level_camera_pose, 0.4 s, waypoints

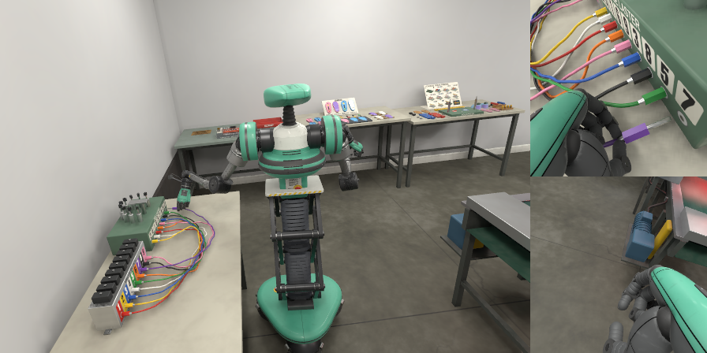R 495 732 1862, -9 94 32, 99 12 -8, 7, tips 18 31 106, 18 63 108, 6 43 74, -10 40 66, -22 39 60. L -610 920 1682, -34 94 7, -8 -11 99, 0, tips 18 -38 106, 19 -54 108, 7 -45 63, -10 -43 56, -22 -42 51. Base. Camera 1766, -4 40 91, 100 9 0
R624683715491594532599512492007t500500500i500500500m500500500r500500500l500500500 L347730670466594507492489599000t500500500i500500500m500500500r500500500l500500500 B500500500

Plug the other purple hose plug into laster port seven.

Rt500500501r500500499 L347731670466594508492489599000t503479486i505521485m500499498r500499498l500499499
